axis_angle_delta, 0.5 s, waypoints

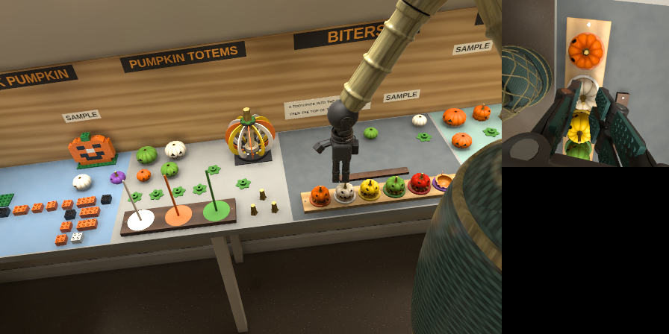R 617 -148 120, 0 0 -100, 72 -69 0, 24. Base. Camera -64 557 1054, 65 -37 -67, -58 -81 -12

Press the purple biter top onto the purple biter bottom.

position: 0.0 0.0 0.0
base: 1.8 0.1 4.3
